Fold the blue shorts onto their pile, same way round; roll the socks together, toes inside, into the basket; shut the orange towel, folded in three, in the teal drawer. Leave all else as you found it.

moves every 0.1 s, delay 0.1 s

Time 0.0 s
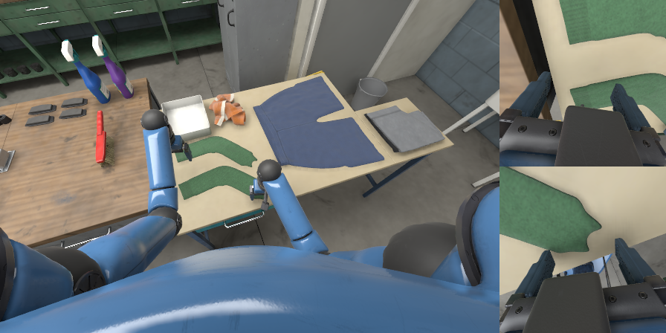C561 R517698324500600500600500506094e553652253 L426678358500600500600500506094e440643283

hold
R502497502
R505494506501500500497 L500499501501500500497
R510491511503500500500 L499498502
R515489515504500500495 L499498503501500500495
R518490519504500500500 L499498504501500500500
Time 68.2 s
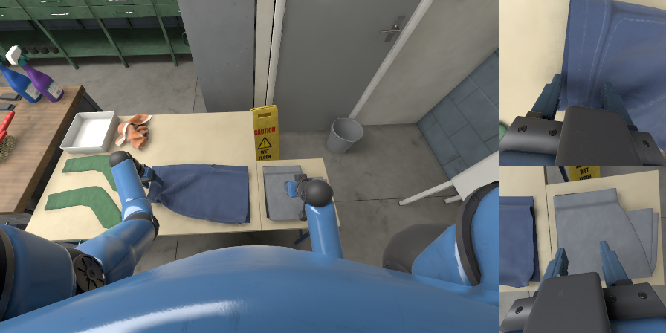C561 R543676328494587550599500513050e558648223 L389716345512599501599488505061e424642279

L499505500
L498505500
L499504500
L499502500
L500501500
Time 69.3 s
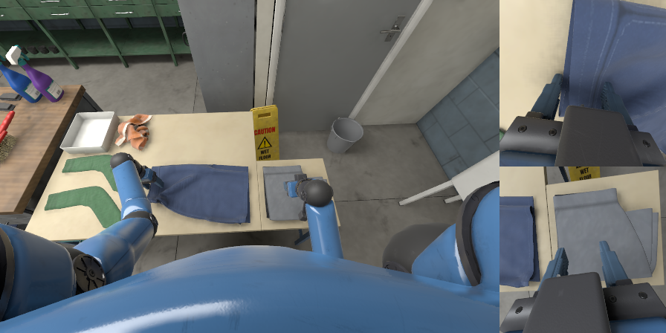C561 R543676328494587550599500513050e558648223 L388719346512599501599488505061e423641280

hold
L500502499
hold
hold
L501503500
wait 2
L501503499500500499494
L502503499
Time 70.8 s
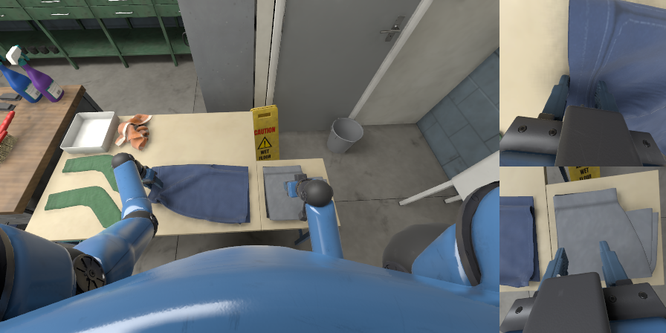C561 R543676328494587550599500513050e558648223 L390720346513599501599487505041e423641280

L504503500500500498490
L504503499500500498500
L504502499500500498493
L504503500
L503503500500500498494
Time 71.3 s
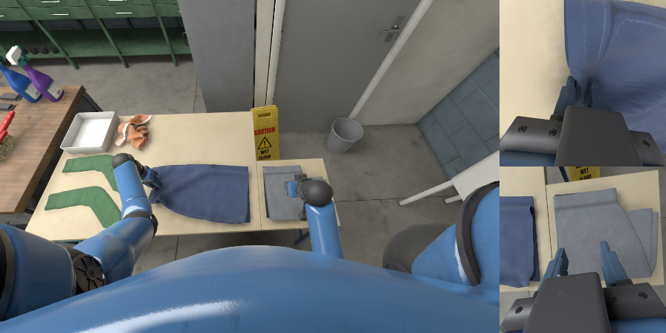C561 R543676328494587550599500513050e558648223 L391720346516599501599484505023e423641280

L503503499
L503503499500500499492
L504503499
L503504499499500499493
L503504500499500498500
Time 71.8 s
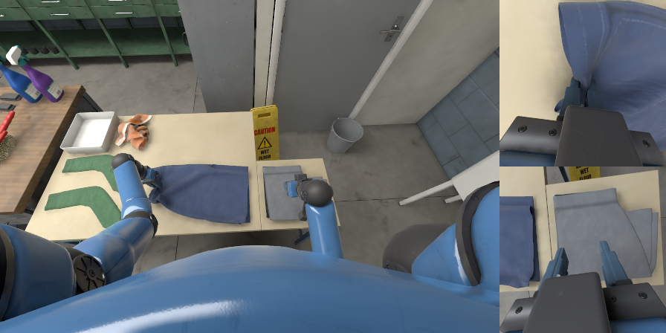C561 R543676328494587550599500513050e558648223 L392720346518598501598482505014e423641280

L504505499500500498495
L504504499500500499495
L504504499499500499495
hold
L502504499
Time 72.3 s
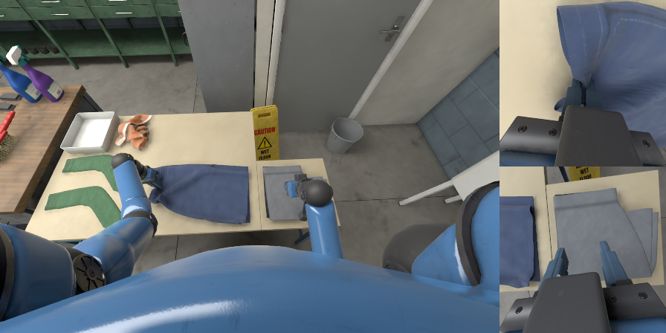C561 R543676328494587550599500513050e558648223 L393719346520598501598480506010e423641281

hold
hold
L502503499
hold
L501504499500501500500
hold
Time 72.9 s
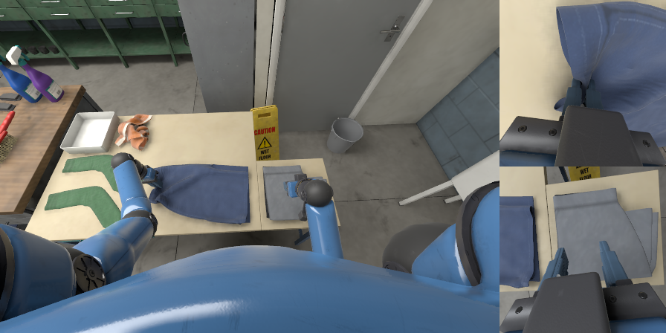C561 R543676328494587550599500513050e558648223 L393719346520598501598480506010e423641281

hold
L501498499
L503495499
L505490499
L505484499
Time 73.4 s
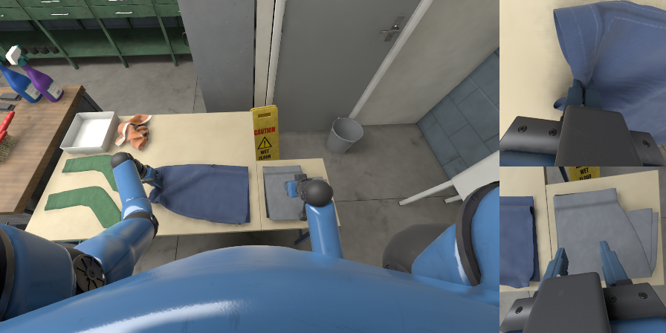C561 R543676328494587549599500513050e558648223 L394717346520598501598480505008e424642280

L506478499
L508475500
L510475500501499500500
L511476501502499501500
L513477501502500501500
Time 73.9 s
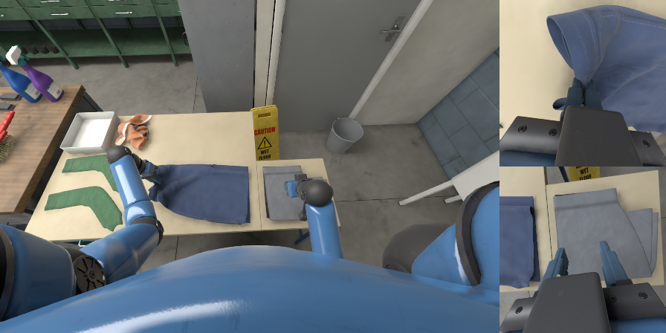C561 R543676328494587550599500513050e558648223 L398705346520598502598480506008e427644276

L514478501502500501500
L514480501502499501500
L513484501502499501500
L510488501502500500500
L507492500501500500500
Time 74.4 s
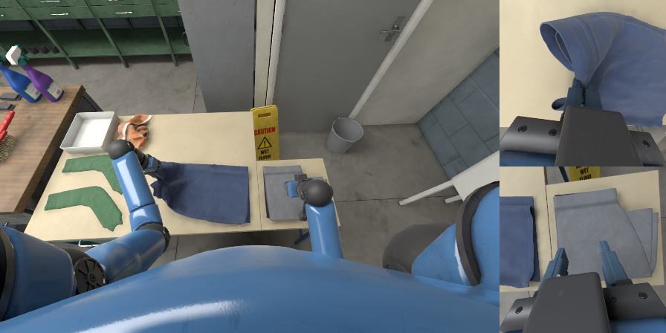C561 R543676328494587550599500513050e558648223 L406694346517598507598483506008e432646272

L504495500
hold
hold
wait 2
L502495500501500500500
L506490501502500501500
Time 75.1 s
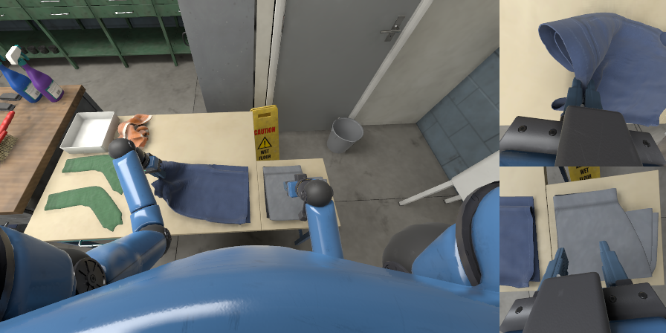C561 R543676328494587549599500513050e558648223 L407693346517598507598482506008e433647271

L511484501502500502500
L514480501502500503500
L518478501503500504500
L521477501504500504500
L523478502504500503500
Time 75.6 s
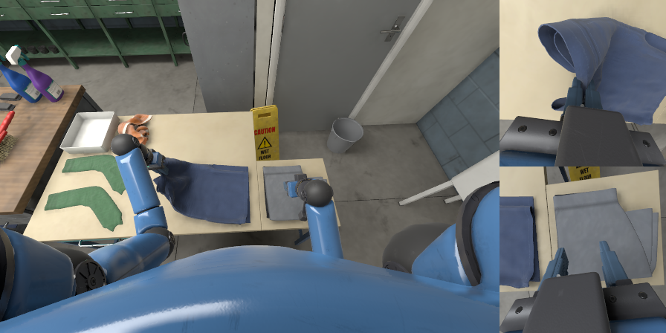C561 R543676328494587549599500513050e558648223 L413684347513599512599487505008e436648269

L524482502504500504500
L524486502503499505500
L526489502502499505500
L528491502501500506500
L529492502501501507500
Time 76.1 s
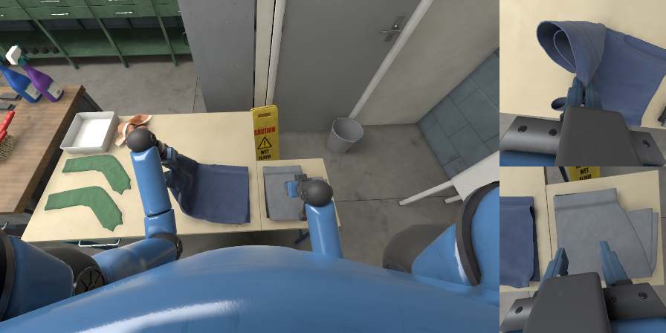C561 R543676328494587550599500513050e558648223 L427675348504598518600495505008e441649266

L530494502501500508500
L530496501500500508500
L530498501499500508500
L529501502499500508500
L528506502498500508500
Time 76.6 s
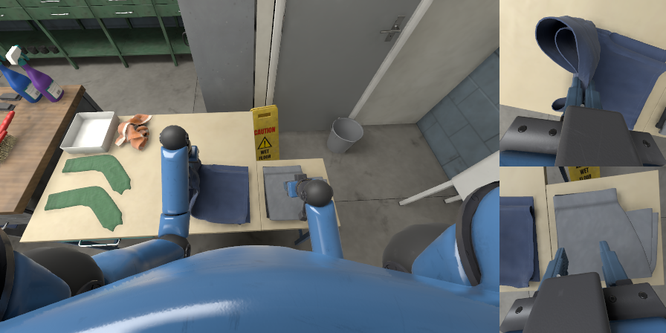C561 R543676328494587550599500513050e558648223 L443672349489598518599511505007e447649266

L528509502498500509500
L528512501497500509500
L527514501497499508500
L526514501498499508500
L525515501498500508500
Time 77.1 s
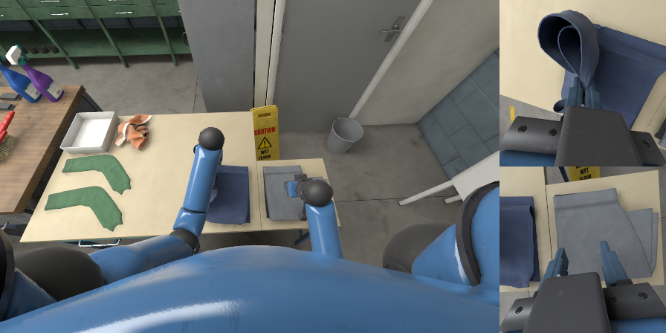C561 R543676328494587550599500513050e558648223 L459678349472595513596527505007e454648269

L524516501497500507500
L523517501497499506500
L523519501497499506500
L523520501498499506500
L523520501498499506500
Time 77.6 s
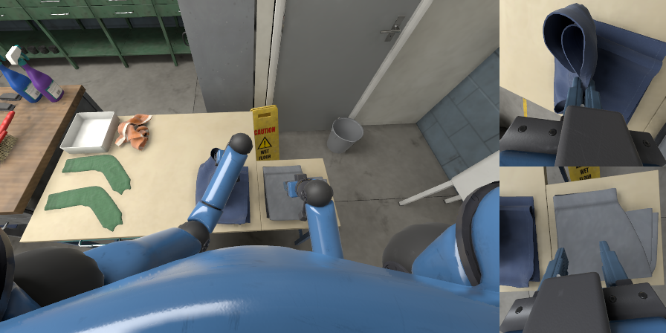C561 R543676328494587550599500513050e558648223 L472687350459591508591541505007e461645274

L522520501497499506500
L523519501498499505500
L524519501499499503500
L524519501499500502500
L523519501498500502500
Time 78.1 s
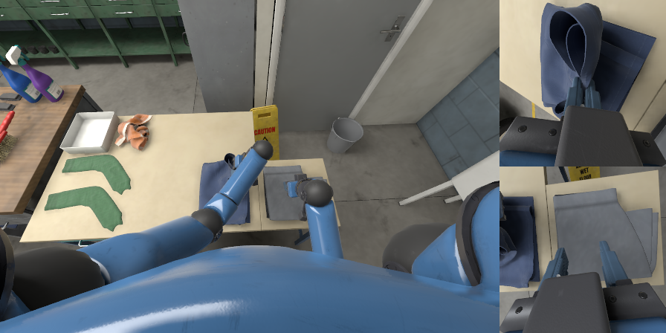C561 R543676328494587550599500513050e558648223 L485699351450586504586550505007e471640282

L522517501499499502500
L519515502499499502500
L514512501
L509507500
L504503499500500500500
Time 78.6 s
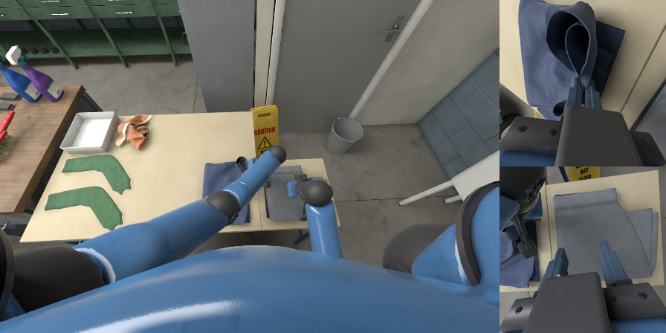C561 R543676328494587550599500513050e558648223 L496708351446584501584554505007e482630291

hold
L500500500
hold
hold
hold
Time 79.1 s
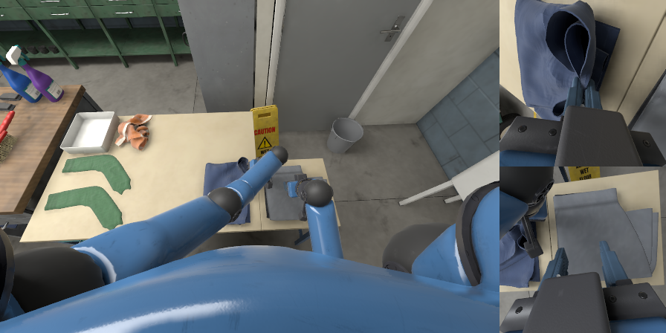C561 R543676328494587550599500513050e558648223 L497709351446584501584554505007e484629292

hold
L500500499500500500516
hold
L500499500
hold
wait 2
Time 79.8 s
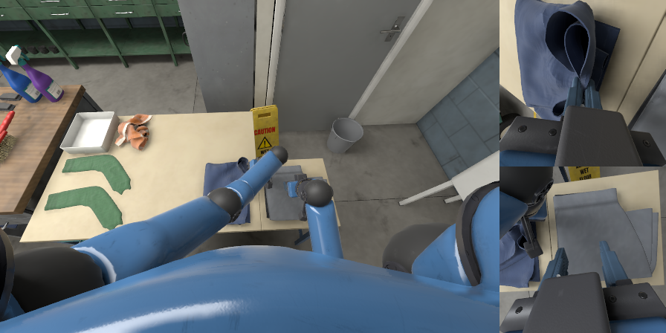C561 R543676328494587550599500513050e558648223 L497709351446584501584554505007e483629292

hold
hold
L500500500500500501523
hold
hold
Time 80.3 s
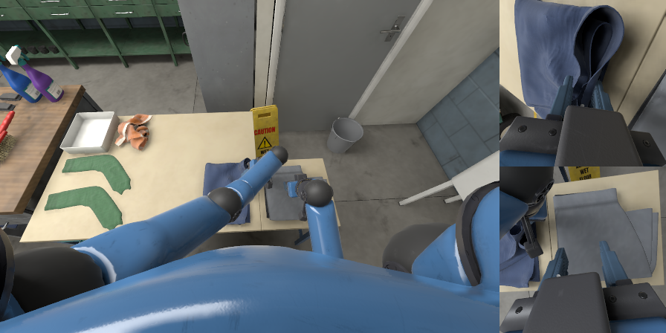C561 R543676328494587550599500513050e558648223 L497709351446584501584554505037e484628293

hold
L500500499500500499524
hold
L499500500
hold
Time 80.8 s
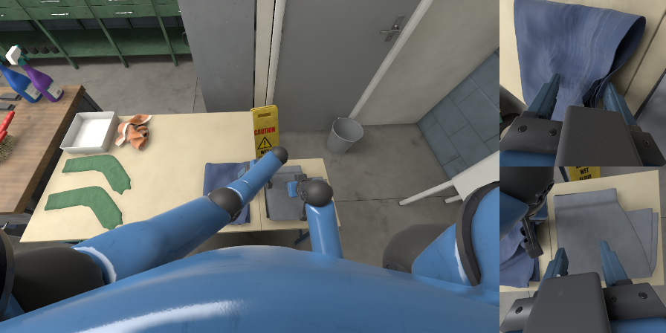C561 R543676328494587550599500513050e558648223 L497709351446584501584554505070e483629292

L501498500
L504494500500500499500
L507489500500500497500
L509482500500500494500
L509477500500500492500
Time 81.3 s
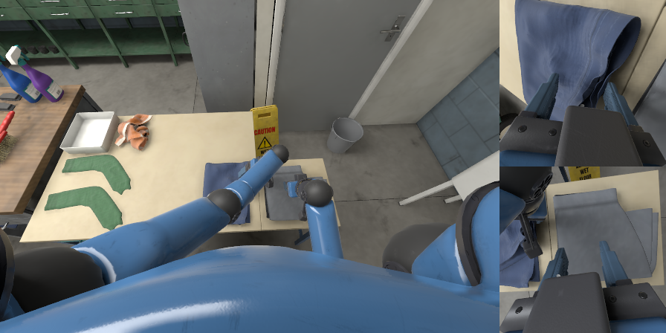C561 R543676328494587549599500513050e558648223 L499706351448585501585552505070e483630291

L504476501501500491500
L498476502501500490500
L487476502502500489500
L476477504502501489500
L468481505502501490500
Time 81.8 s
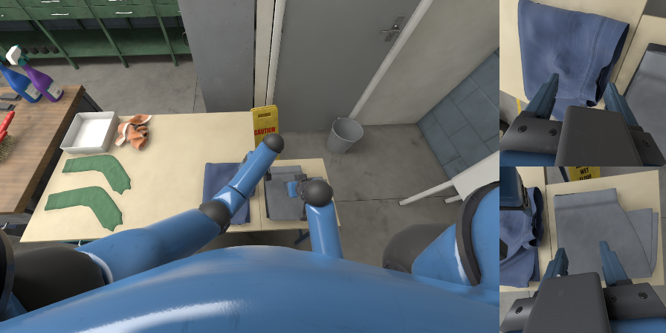C561 R543676328494587549599500513050e558648223 L499693352464593503593535505070e474638284

L465485505502500490500
L465490505502500491500
L466495505502500492500
L468499505501500493500
L469500505500500494500
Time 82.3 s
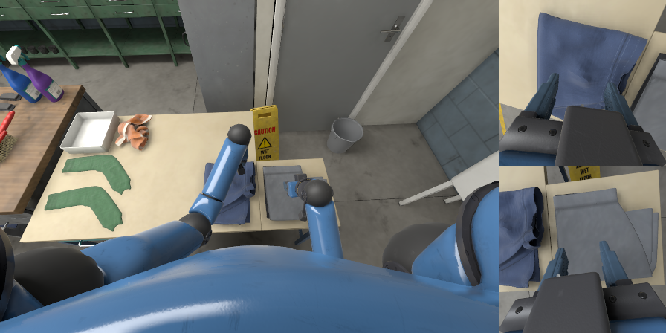C561 R543676328494587550599500513050e558648223 L481686355483598507598517505070e461644278

L469500504500500494500
L468500504500500494500
L467501504499500494500
L468501505499500494500
L467501505500500494500
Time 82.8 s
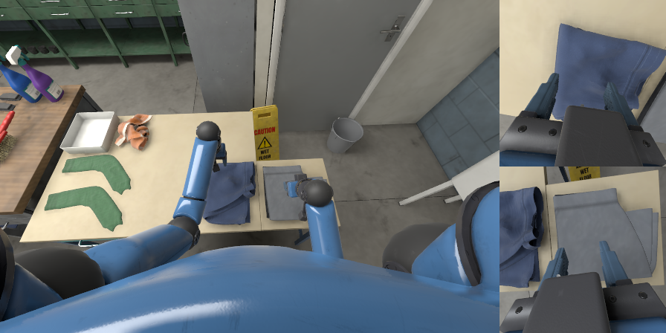C561 R543676328494587550599500513050e558648223 L463686358495600507600504505070e452646277

L466501505500500494500
L466502505500500494500
L466502505500499494500
L469503504500499495500
L473503504500500496500
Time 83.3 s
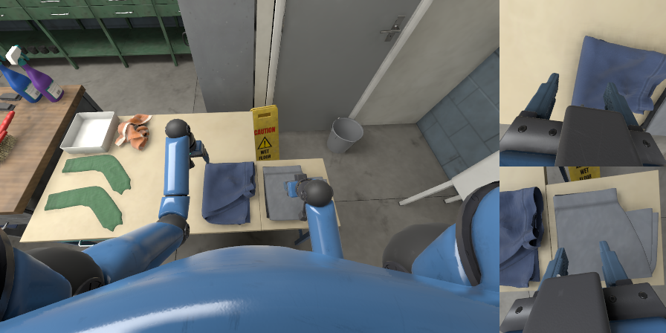C561 R543676328494587550599500513050e558648223 L444687360508600506600492505070e444645279

L480502503499500497500
L486500502500500498500
L493500501
L498500500500500500500
hold
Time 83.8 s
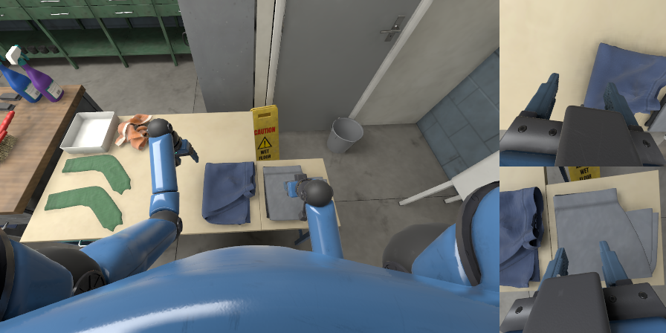C561 R543676328494587549599500513050e558648223 L434688362513599506599486505070e440644281

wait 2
L501500500 B500501500
L502500500 B500502500
L503500500 B500503500
L503500500 B500503500
L504500500 B500504500
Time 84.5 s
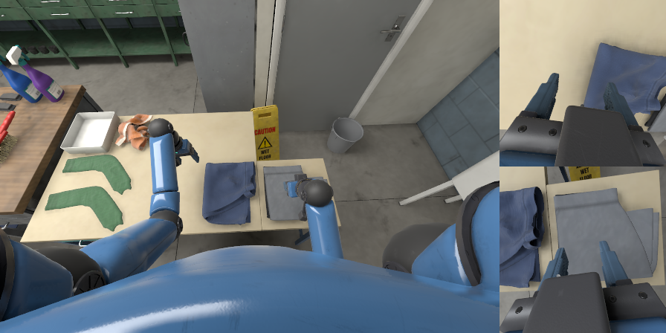C561 R543676328494587550599500513050e558648223 L435688362513599506599487505070e440644281

L506500500 B500505500
L507500500 B501506500
L507499500 B501507500
L507500500 B500508500
L508500500 B500509500
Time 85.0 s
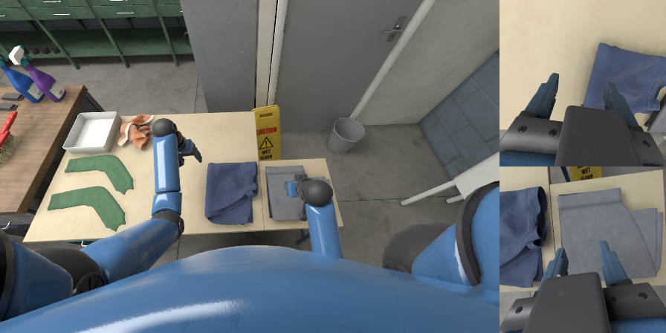C561 R543676328494587550599500513050e558648223 L438688362513599506599487505070e441644281

L510499499 B500509501
L511499500 B501510501
L511500500 B501510500
L511500501 B501511500
L512500501 B500512500
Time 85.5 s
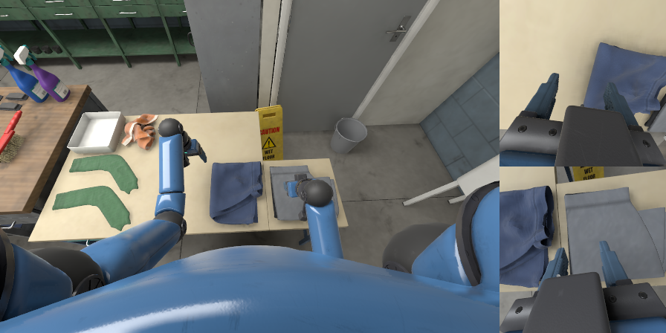C561 R543676328494587550599500513050e558648223 L444688362513599506599487505070e443644281

L513500500 B500513500
L513500499 B500513500
L514499499 B501514501
L515499500 B501514501
L515500501 B501514500
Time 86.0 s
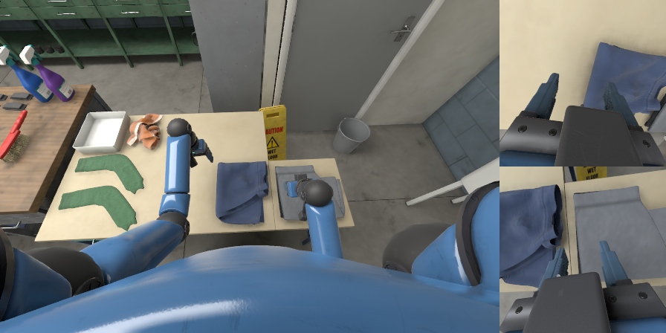C561 R543676328494587550599500513050e558648223 L451688362513599506599487505070e445645280

L515501501 B500515500
L517500500 B501516500
L516499500 B501516500
L516499500 B501516500
L517500500 B500516501
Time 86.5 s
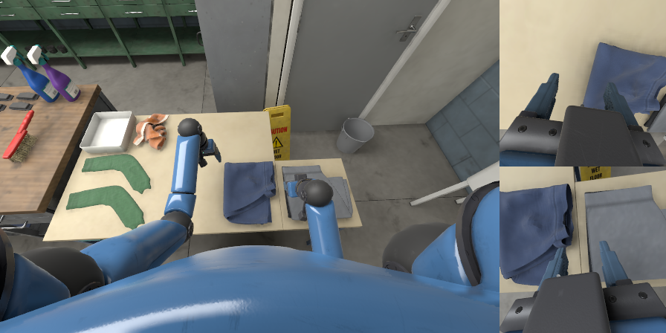C561 R543676328494587550599500513050e558648223 L460688362513599506599487505070e448644281

L518500500 B500516501
L517500500 B501517500
L518499500 B501517500
L517499501 B501517501
L517500501 B501517501
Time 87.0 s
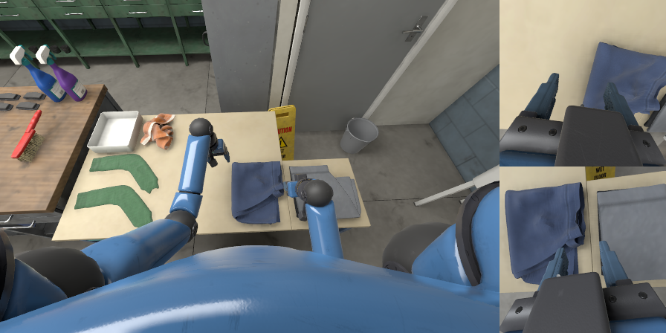C561 R543676328494587550599500513050e558648223 L469688362513599506599487505070e451644281

L517500500 B501517500
L517500500 B500517500
L518500500 B500517500
L518499500 B501517500
L517499500 B501516500
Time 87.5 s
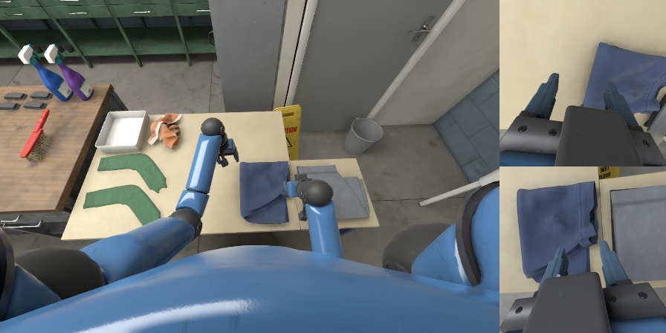C561 R543676328494587549599500513050e558648223 L479688362513599505599487505070e455643282

L516500500 B501516501
L516500500 B501516501
L516500501 B501516500
L516500501 B500515500
L516499500 B500515500
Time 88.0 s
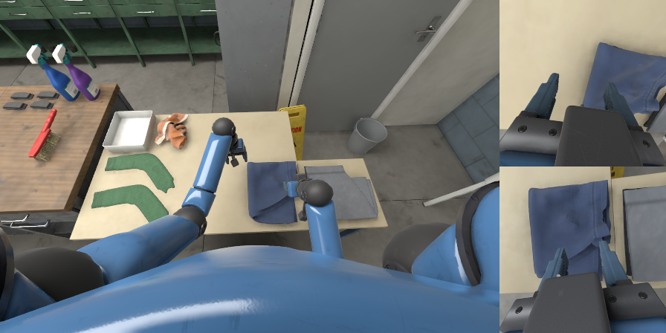C561 R543676328494587549599500513050e558648223 L488688363513599506599487505070e458642283

L515499499 B501514501
L515499499 B501514501
L514500501 B500513500
L513500501 B500513500
L512499500 B501512500
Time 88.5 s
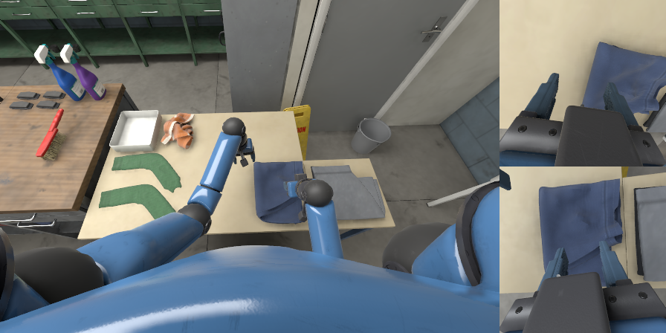C561 R543676328494587549599500513050e558648223 L497688363513599506599487505070e462641285

L512499499 B501512500
L512500500 B500511500
L510500500 B500510501
L510500500 B501509501
L510500500 B501509500
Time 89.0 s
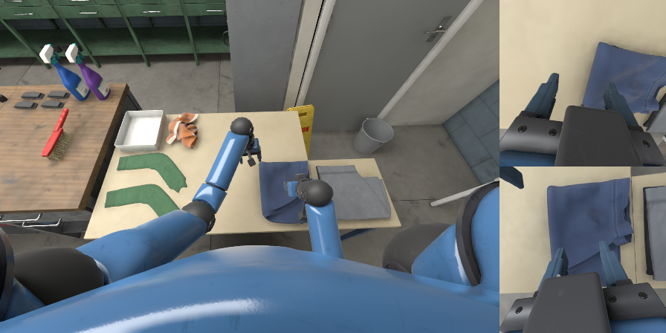C561 R543676328494587549599500513050e558648223 L503688363513599506599487505070e465640286

L509500501 B500508500
L507500500 B500507500
L506499499 B500506500
L505499500 B500506500
L505500500 B500505500
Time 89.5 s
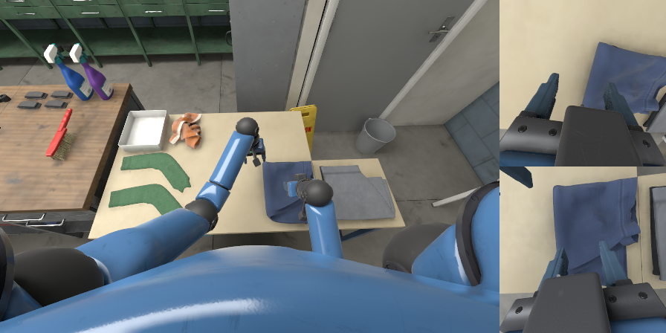C561 R543676328494587549599500513050e558648223 L507688363513599506599487505070e466639287

L504500500 B501504500
L503500500 B501503500
L503500500
hold
L501499500
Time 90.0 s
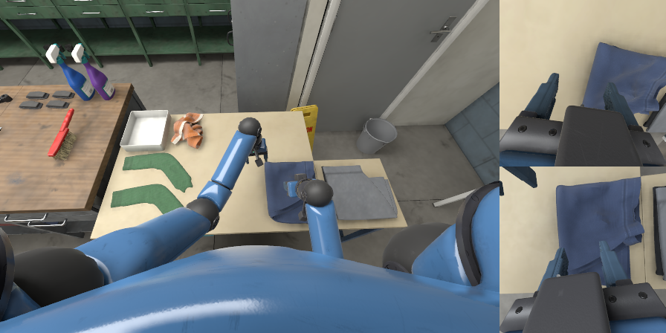C561 R543676328494587549599500513050e558648223 L510689363513599506599487505070e468638288

hold
hold
hold
hold
R500503500e500503500 L500503500e500503500
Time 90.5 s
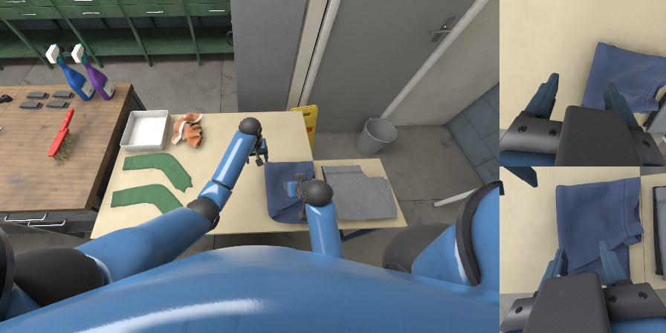C561 R543676328494587550599500513050e558648223 L510688363513599506599487505070e467638288

R500511500e500511500 L500511500e500511500
R500518500e500518500 L500518500e500518500
R500520500e500521500 L500520500e500521500
R500518500e500520500 L500518500e500520500
R500511500e500513500 L500511500e500513500
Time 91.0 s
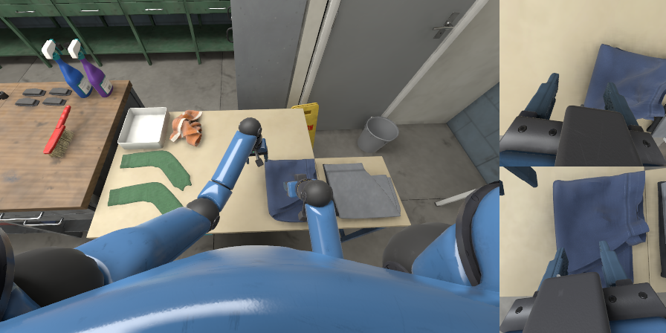C561 R543676328494587550599500513050e558648223 L510689363513599506599487505070e467638288

hold
hold
R498503498499500499500 L502501499500500499500
R495506497498501497505 L504503499500500498500
R492509496497502495500 L506504500499500497500
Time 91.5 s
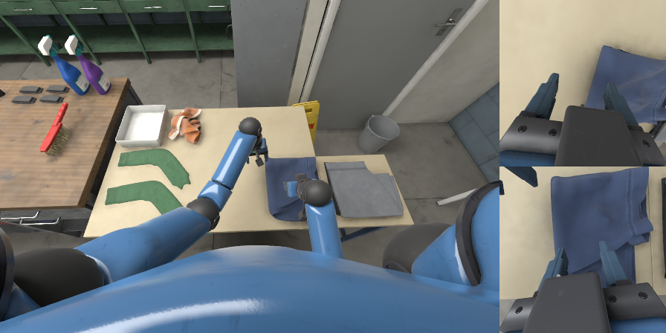C561 R543676328494587549599500513050e558648223 L510688363514599506599486505070e467638288

R490512494496502494509 L509505500499501496500
R488515493495503493500 L511505500499501495500
R486517491494503492504 L512505500499500494500
R486517491493503491500 L512506500499500494500
R486517491493503491504 L511507500500501494500
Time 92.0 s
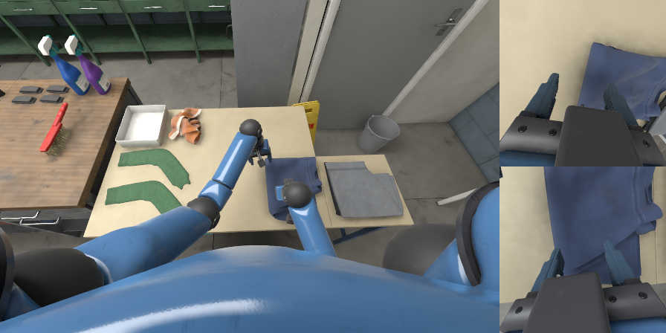C561 R537684324507591542599488509063e563649229 L515691363522598504597478505070e468637289

R485517491494503491500 L512507500500501494500
R485516492494503492504 L512506499499500494500
R487514492494503493500 L511505499499500495500
R489512493495503493500 L509504500499501496500
R492509495497502495500 L507503500500501497500
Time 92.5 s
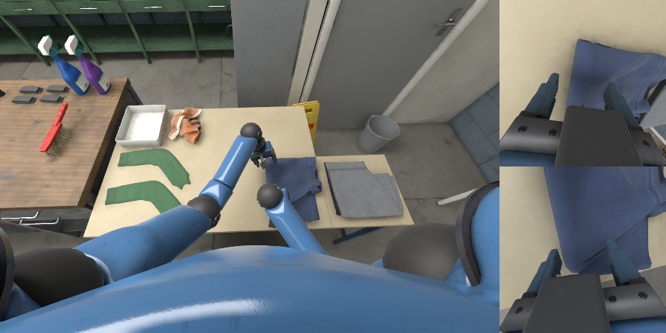C561 R529693320525592530596473505071e562651239 L522695363532595502595468504070e468637289

R494506496498501497500 L505502500500500497500
R497503497
R499501499499500500500
hold
hold
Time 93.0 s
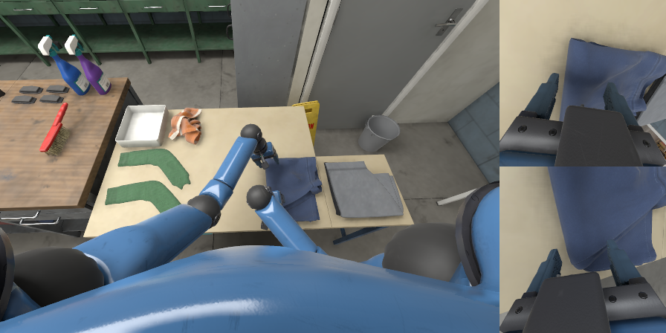C561 R526696318531592526594467504071e560651243 L524696363536593501593464504070e468637290

R500501501 L501502501500500501500
R500503502500500501500 L502504501
R501506503499500502500 L503506501500500502500
R502508503498500503500 L503508501500500503500
R502510503499501503500 L504510501500500504500
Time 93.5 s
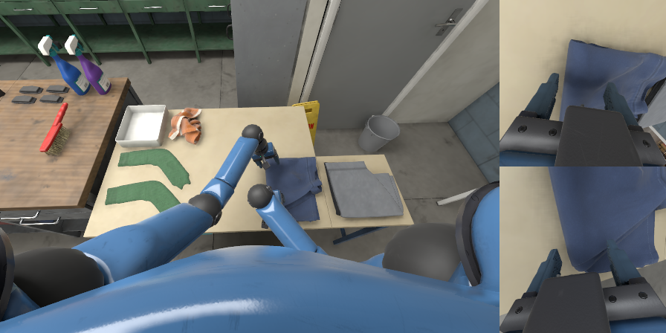C561 R526697319529592525595469504071e560651243 L525698363534594501594466504070e469636291

R502511502499501503500 L504512501500500505500
R502511501499500503500 L504511501500500504500
R503511501499500502500 L503511500
R503511500 L503511500500500501500
R502510500 L503510500
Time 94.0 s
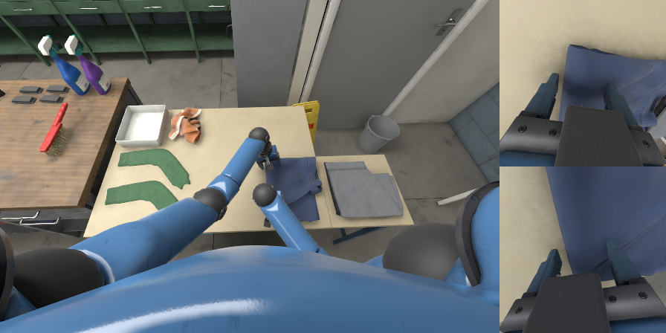C561 R528703320524594522596474504071e560651242 L527704364528596501596472504070e473632294

R502507500 L502507500
R502504500 L501504500
L501502500
R500501499
hold
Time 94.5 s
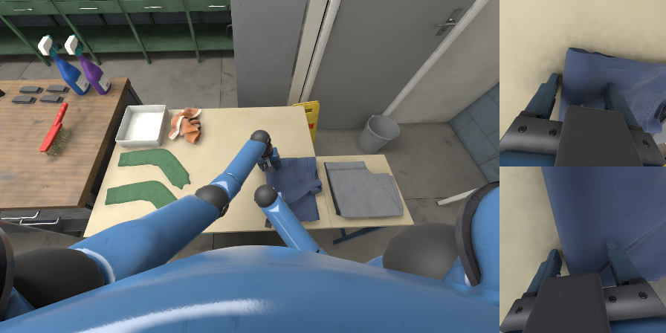C561 R529707320524594522597474504071e560651241 L528708364527596501596473504070e474631295

R500500500
hold
hold
R500499500
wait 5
R500500500 L500500500
R500501501 L500501500
L501501500
